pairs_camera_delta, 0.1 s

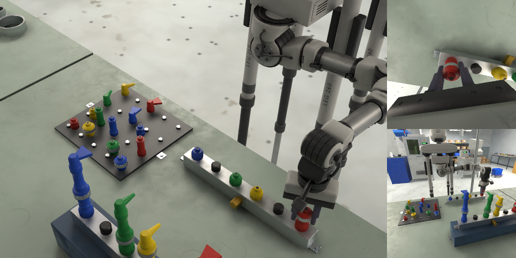R 258 204 1100, 0 74 67, -95 -20 22, 34. Base. Camera 966, 0 -74 -67

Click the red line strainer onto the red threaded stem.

position x=-1 y=+13 z=+14 rotation rx=+0.4 ry=+0.3 rz=-0.2 grip=-10 | base forward=+0 left=+0 turn_left=+0.0
